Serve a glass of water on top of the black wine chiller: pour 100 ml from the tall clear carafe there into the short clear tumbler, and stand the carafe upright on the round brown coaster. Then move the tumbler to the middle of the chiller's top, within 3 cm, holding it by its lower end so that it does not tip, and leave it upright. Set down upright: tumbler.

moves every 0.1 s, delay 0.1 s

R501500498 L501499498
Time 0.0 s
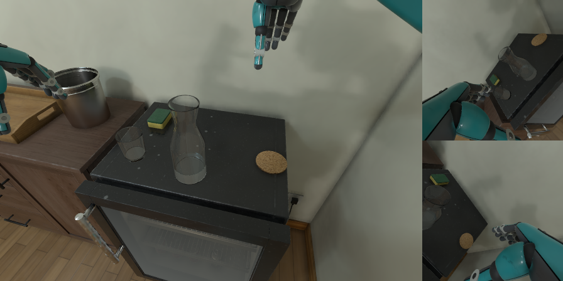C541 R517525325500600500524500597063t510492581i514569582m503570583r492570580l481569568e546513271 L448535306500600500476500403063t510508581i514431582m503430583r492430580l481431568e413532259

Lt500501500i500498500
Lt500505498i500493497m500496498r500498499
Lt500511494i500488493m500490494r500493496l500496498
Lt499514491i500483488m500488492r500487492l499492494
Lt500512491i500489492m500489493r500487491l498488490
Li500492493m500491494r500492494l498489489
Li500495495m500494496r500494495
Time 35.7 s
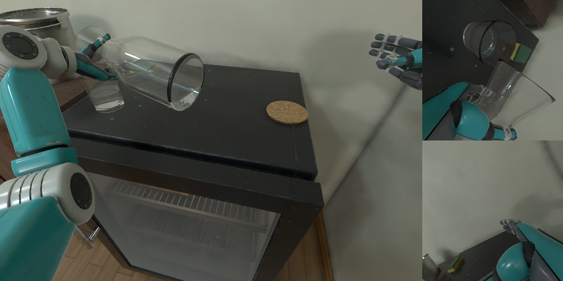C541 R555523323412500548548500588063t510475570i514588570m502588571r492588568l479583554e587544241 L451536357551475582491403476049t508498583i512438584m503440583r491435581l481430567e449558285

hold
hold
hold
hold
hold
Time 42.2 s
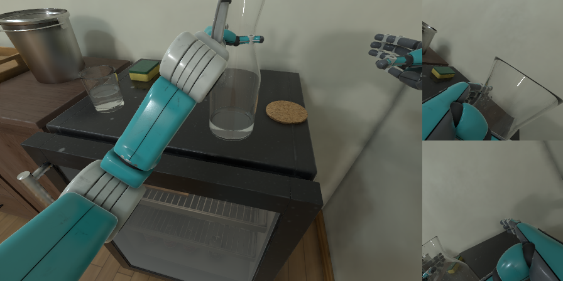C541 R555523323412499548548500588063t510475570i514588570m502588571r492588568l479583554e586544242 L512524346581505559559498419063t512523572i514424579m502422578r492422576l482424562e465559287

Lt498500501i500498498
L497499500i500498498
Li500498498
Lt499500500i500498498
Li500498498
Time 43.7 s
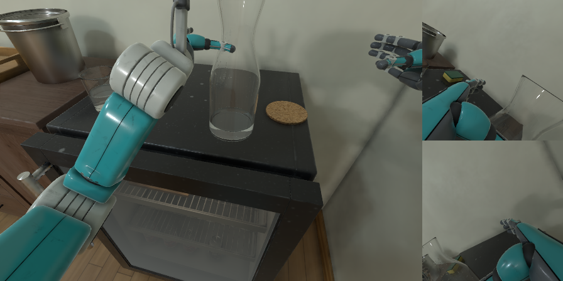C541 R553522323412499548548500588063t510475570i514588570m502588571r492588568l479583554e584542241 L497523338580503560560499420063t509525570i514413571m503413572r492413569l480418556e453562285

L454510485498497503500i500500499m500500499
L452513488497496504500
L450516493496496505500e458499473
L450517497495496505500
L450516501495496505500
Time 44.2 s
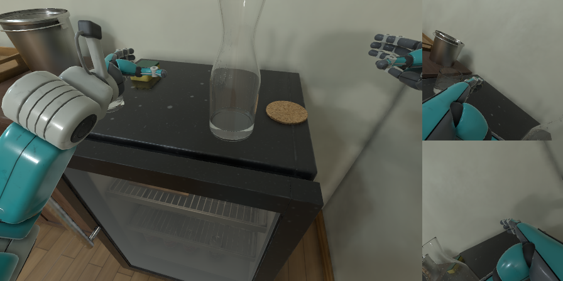C541 R555523323412499548548500588063t510475570i514588570m502588571r492588568l479583554e587544242 L473532332576512564565499424063t510525570i514413570m503412571r492412568l480418555e433566272

L451516506495496506500
L452517511494496506500
L453517515494495506500
L456518518495495506500
L460519520496496505500
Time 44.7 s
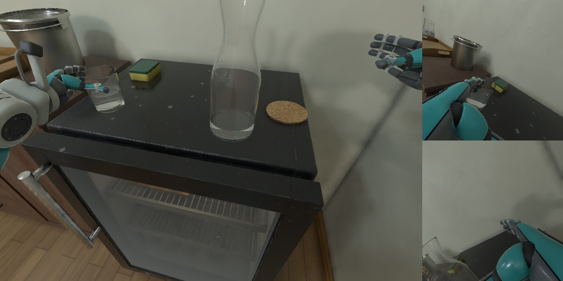C541 R555523323412500548548500588063t510475570i514588570m502588571r492588568l479583554e587544242 L450540337570525567570499428063t510525570i514413570m503412571r492412568l480418555e421562260

L466519521496496504500e497489504
L470520520496496504500
L475521518497497504500
L480521517498498503500
L484519515498498503500
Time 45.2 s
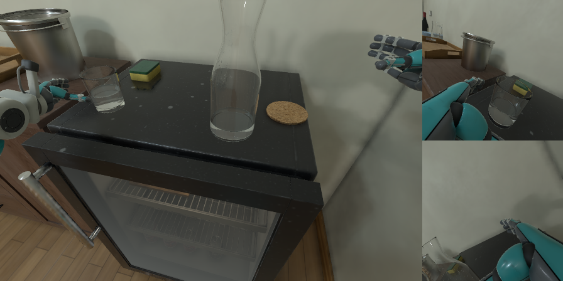C541 R553522324412500548548500588063t510475570i514588570m502588571r492588568l479583554e585542242 L429552350563536569574500433063t510525570i514413570m503412571r492412568l480418555e417556262

L487516512498498502500
L491511508
L495506504499499501500
L498502501
hold
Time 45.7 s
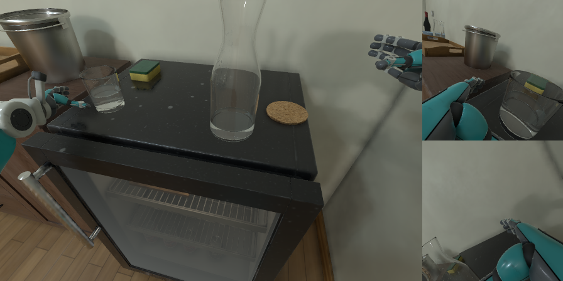C541 R553522324412500548548500588063t510475570i514588570m502588571r492588568l479583554e585542241 L423559356560540569576500434063t510525570i514413570m503412571r492412568l480418555e420556267

hold
hold
hold
L501499497
L502499497
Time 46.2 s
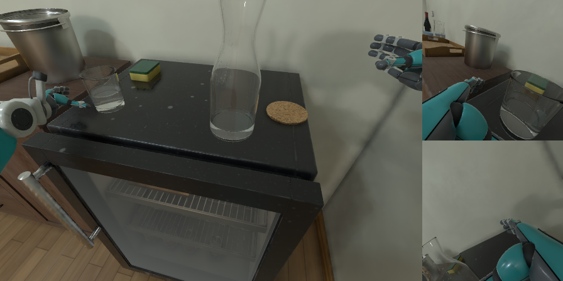C541 R553522324412500548548500588063t510475570i514588570m502588571r492588568l479583554e585542242 L423559356560540569576500435063t510525570i514413570m503412571r492412568l480418555e421557267

hold
hold
L503501501
L505503504t500500501i500500501m500500501r500500501
L509505508
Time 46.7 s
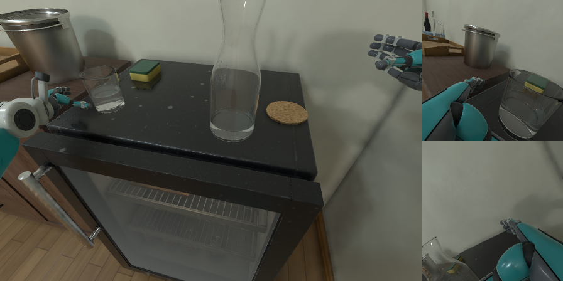C541 R553522324412500548548500588063t510475570i514588570m502588571r492588568l479583554e585542242 L424559357560540569576500435063t510525570i514413570m503412571r492412568l480418555e421557267

L512506512t500499501r500502502l500500501
L513506513t500495504i500504502m500502501
L512505512t500498502i500503502m500503502r500502502l500501501
L510503509t500496502i500504502m500503501
L508501507t500501499i501500500m500501501
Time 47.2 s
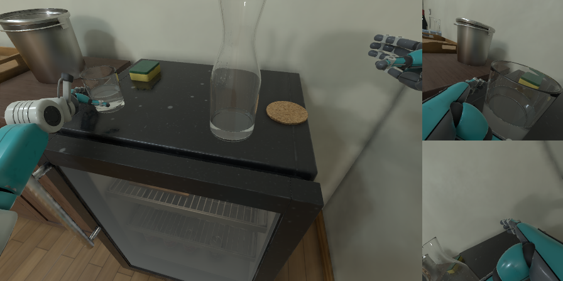C541 R553522324412500548548500588063t510475570i514588570m502588571r492588568l479583554e585542241 L430563364560540569576500435063t510522573i514416572m503414573r492414570l480419556e428558274

L506499504t500496502i500503502m500502501r500501500
L504499502t500502499i500499499m500500501
hold
Li500498499m500499499
L501499498
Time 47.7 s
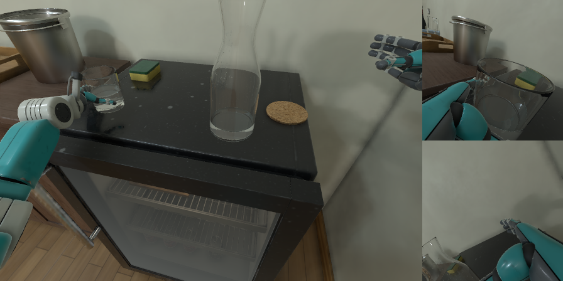C541 R553522323412500548548500588063t510475570i514588570m502588571r492588568l479583554e585542241 L432563366560540569576500435063t510522573i514416573m503415574r492415571l480419556e431558277

Lt500496503i500504503m500506503r500505504l501503503
Li500505504m500505504
Li500505504r500505503l501502503
Lt500498501i500505503m500504503r500505503l501503503
Lt500498501i500507504m500505503r500505503l501503503
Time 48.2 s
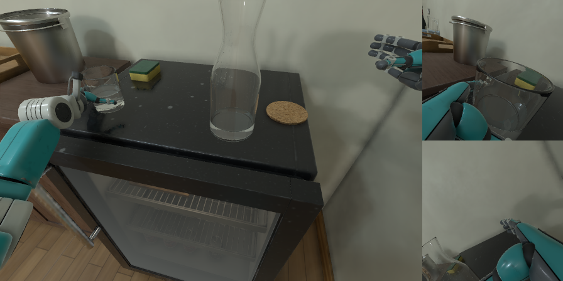C541 R553522323412500548548500588063t510475570i514588570m502588571r492588568l479583554e585542241 L432563366560540569576500435063t510519575i514421576m503420577r492421575l481421559e431558277

Lt500498501i500506503m500505503r500504503l500504504
Lt500497502i500502501m500505503r500504503l500505504
Lt500497502i500499499m500505503r500505503
Lt500497502i500498499m500505502r500506502l500504503
Lt500496502m500505501r500506501l500504503
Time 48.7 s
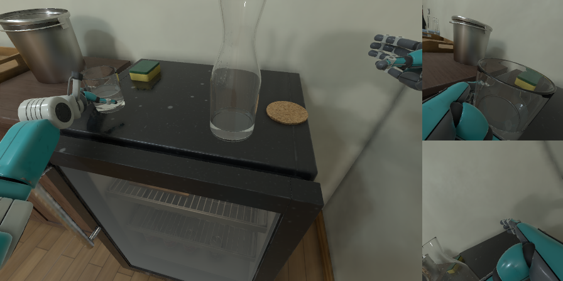C541 R553522323412500548548500588063t510475570i514588570m502588571r492588568l479583554e585542241 L432563366560540569576500435063t510514578i514425579m503428582r492428580l482428565e431558277

Lt500496502m500501500r500505500l500504503
Lt500496502r500499500l500504503
Li500501500r500501500l500502501
Lt501489502i500506502m500503500r500502501
Lt501479503i500511504m500507501r500504501
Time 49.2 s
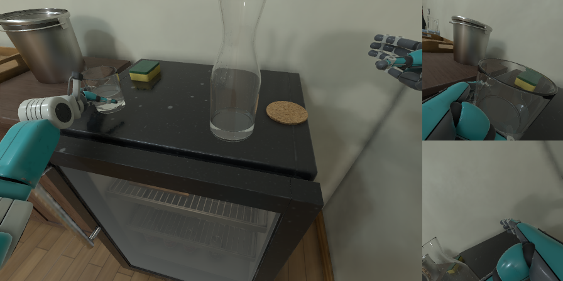C541 R553522323412500548548500588063t510475570i514588570m502588571r492588568l479583554e585542241 L432563366560540569576500435063t509510580i514425578m503429582r492431580l482433569e431558277

Lt501473502i500513504m500509501r500506501
Lt501476501m500510501
Lt501472502i500515505m500515501r500507501l500503502
Lt501470502i500516505
hold
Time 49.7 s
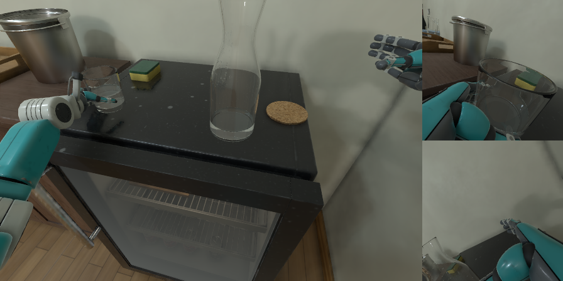C541 R553522324412500548548500588063t510475570i514588570m502588571r492588568l479583554e585542242 L432563366560540569576500435063t509508581i514428581m503431582r492432580l482435569e431558277

Li499516504m500511500r500504501
L501498498
L501496498501500499500
L501492498502500499500i500515503
L501489497502500498500
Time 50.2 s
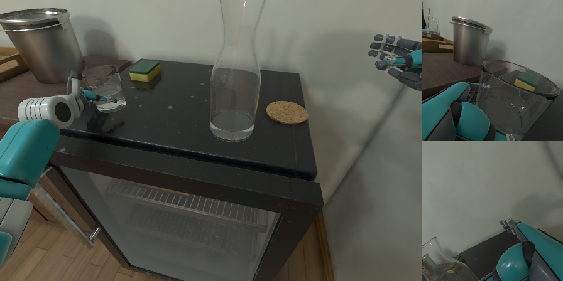C541 R553522324412500548548500588063t510475570i514588570m502588571r492588568l479583554e585542241 L432562366560538570576500435063t509509581i513428581m503431583r491433580l482436570e431558277

L500488497503500498500
L500490497
L501492497501500499500
L501495497t504467502i500513503m500513500r501505501
hold
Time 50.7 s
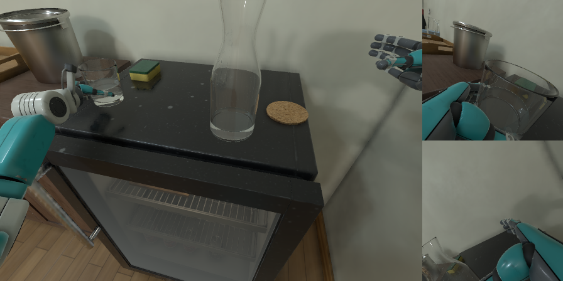C541 R553522323412500548548500588063t510475570i514588570m502588571r492588568l479583554e585542241 L432558366561535571576500435063t508508581i513429581m502431582r491432580l482436570e430557276

hold
L503495496
L506490495501500500500
L511483493501501499500
L515476490501502499500
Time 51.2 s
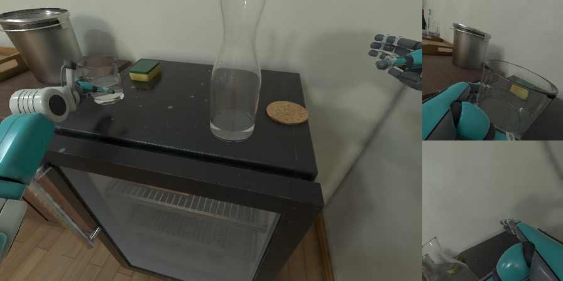C541 R553522323412500548548500588063t510475570i514588570m502588571r492588568l479583554e585542241 L434555365562534571575500434063t509508581i513429581m502430582r491432580l482436570e430557276

L519469487501503500500
L523464486500503500500t501468501i500513503m501513500r502506501
L526461485500503499500
L528460484501503499500
L529460484501504500500
